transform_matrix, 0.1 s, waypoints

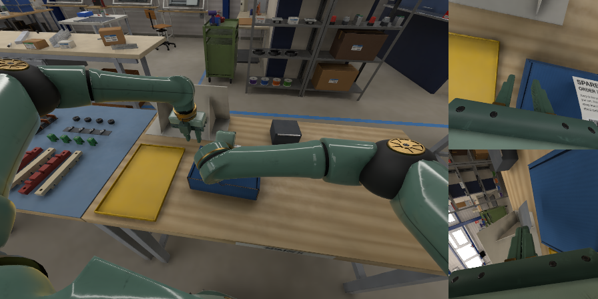R 505 120 1039, 82 8 -57, -56 -6 -82, 0. L 547 268 999, 16 1 -99, 9 -100 0, 32. Base. Head 17 46. Camera 126 23 1427, 67 20 -72, 28 -96 0
right matrix: 0.099 -0.565 0.819 0.505 -0.995 -0.055 0.082 0.120 -0.001 -0.823 -0.568 1.039; gripper: 0.000
left matrix: 0.983 0.088 0.164 0.547 0.087 -0.996 0.013 0.268 0.164 0.001 -0.986 0.999; gripper: 0.032
base: 0.000 0.000 0.000
head: 0.289 0.802

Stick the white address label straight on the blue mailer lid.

right matrix: 0.092 -0.565 0.820 0.496 -0.996 -0.052 0.075 0.128 0.000 -0.823 -0.567 1.033
left matrix: 0.983 0.088 0.164 0.547 0.087 -0.996 0.013 0.267 0.164 0.001 -0.986 0.998
head: 0.302 0.803
